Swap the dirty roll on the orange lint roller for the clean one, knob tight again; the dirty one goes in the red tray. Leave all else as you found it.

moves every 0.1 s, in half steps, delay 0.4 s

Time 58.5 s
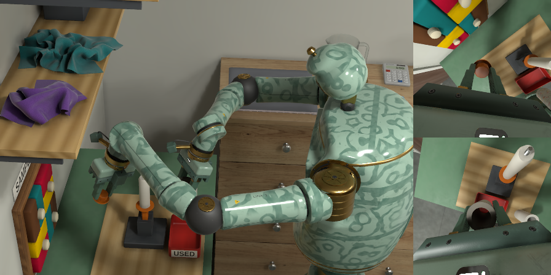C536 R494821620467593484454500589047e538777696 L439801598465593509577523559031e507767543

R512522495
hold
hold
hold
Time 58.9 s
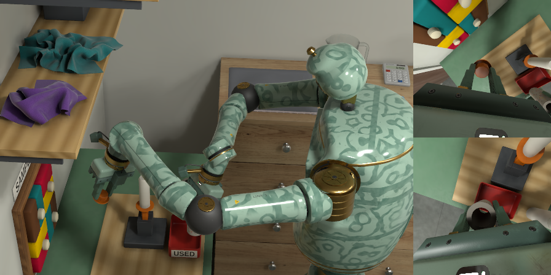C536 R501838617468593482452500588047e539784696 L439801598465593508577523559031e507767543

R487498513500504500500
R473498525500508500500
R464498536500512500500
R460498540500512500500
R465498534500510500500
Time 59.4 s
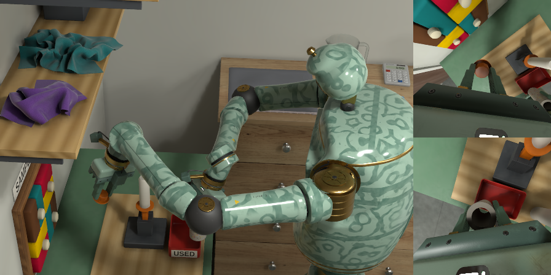C536 R503841616468593482451500587047e540786696 L439801598465593508577523559031e507767543

R477498521500506502500
R490498510500504502500
R498498504
hold
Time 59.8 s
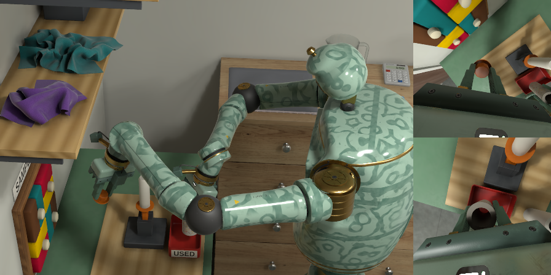C536 R496841623467593484457500590047e540785699 L439801598465593508577523559031e507767543

hold
R500512500
R500528500
R500546500
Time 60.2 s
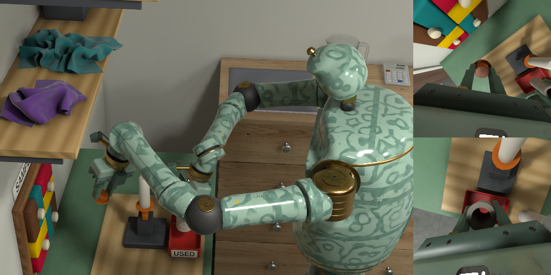C536 R492841626466593485460500592047e541785700 L439801598465593508577523559031e507767543

R500554502
R500550502
R500538502
R502522500
R502510500500500500519e500498498
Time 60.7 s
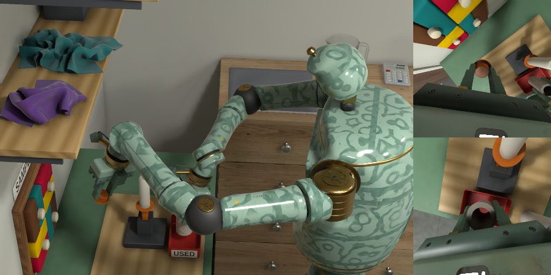C536 R492846626466593485460500592047e541788699 L439801598465593508577523559031e507767543

hold
hold
R500500500
hold
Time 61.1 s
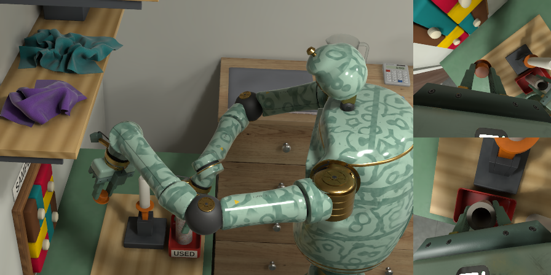C536 R492855626466593485460500592047e543793698 L439801598465593508577523559031e507767543

hold
hold
R506472502
R510444506
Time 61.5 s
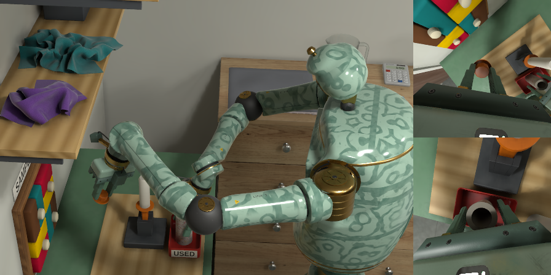C536 R492856626466593485460500592066e543793698 L439801598465593508577523559031e507767543

R515416515
R519408529500502498500
R521426563500512498500
R520456595500522496500
R519480613502528496500
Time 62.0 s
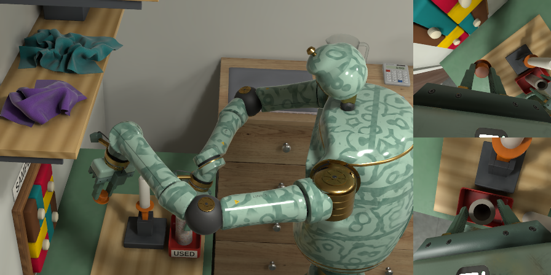C536 R493848627466593485460500592066e542789700 L439801598465593509577523559031e507767543

R517490617502528496500
R515500617502528496500
R515512607502526496500
R511530574502516496500
